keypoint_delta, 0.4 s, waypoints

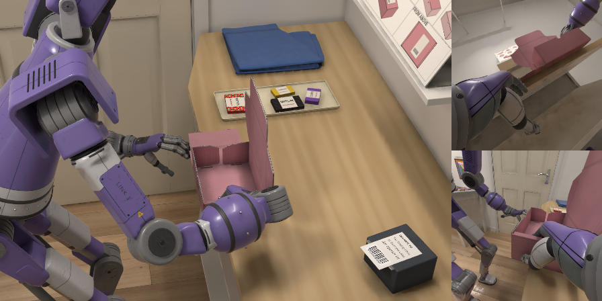R -12 1247 1336, -49 87 6, -13 -15 98, 3, tips 16 42 122, 19 61 125, 5 61 124, -12 60 122. L -135 1347 1673, 81 56 -19, -54 83 13, 76, tips 15 -1 125, 21 -93 125, 4 -92 126, -12 -93 122. Base. Camera 2023, 0 61 79, 100 0 0

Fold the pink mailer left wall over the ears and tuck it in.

R504522503482489494483491485t505530483i501480492m500491496r500495498 L524468504502497500498505501t500500500i500502500m500502500r500501500 B499500500
